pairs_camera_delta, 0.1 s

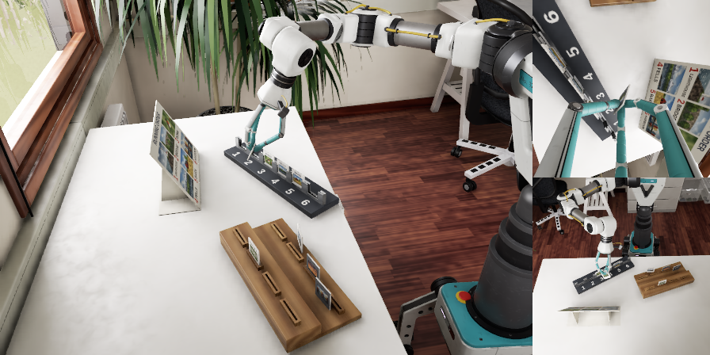R -35 -84 1202, -35 72 60, -90 -44 1, 0, tips 0 -8 199, 4 2 199, -5 3 199. Camera 744, -5 -82 -57

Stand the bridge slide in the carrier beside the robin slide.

position x=+0 y=-13 z=+18 rotation rx=+8.1 ry=-6.7 rz=-6.8 grip=+8 thumb thumb_x=+0 thumb_y=+13 thumb_z=-5 index index_x=-16 index_y=-14 index_z=-9 middle middle_x=+14 middle_y=-8 middle_z=-7
